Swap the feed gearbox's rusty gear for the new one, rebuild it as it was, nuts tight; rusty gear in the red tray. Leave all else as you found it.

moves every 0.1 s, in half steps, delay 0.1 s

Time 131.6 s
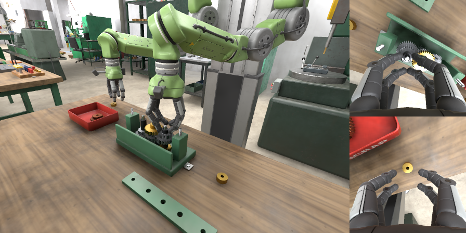C526 R431573451500600500449500586045t518469646i518531646m482530646r482470647e505513473 L495560360500600500403500523018t518516647i518482647m482491644r482506644e562506398

R502498501 L503450497500498500500t500505500i500495500m500493501r500508501
L504450480500484500500t500510500i500490500m500487502r500517502
L503462458500468500500t500514500i500486500m500482502r500521502
L502480430500460500500i500490500m500484502r500517502
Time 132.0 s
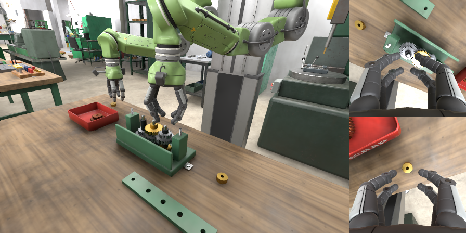C526 R431573451500600500449500586045t518469646i518531646m482530646r482470647e505513473 L495551355499600500401499511038t518526647i518472647m482478646r482521646e560502396

L502494406501456498500i500495500m500490501r500511501
L502502396500456500500m500495500
L503508394499458502500
L504520401499458502500
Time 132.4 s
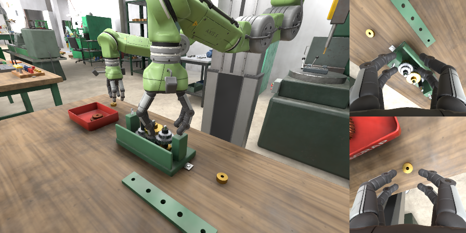C526 R430573451500600500449500586045t518469646i518531646m482530646r482470647e505513473 L495551333500600501402500479048t518532647i518468647m482468647r482532647e553499383

L503532409497458501500
L504550424497458501500
L502564441497458501500
L502574462497458501500
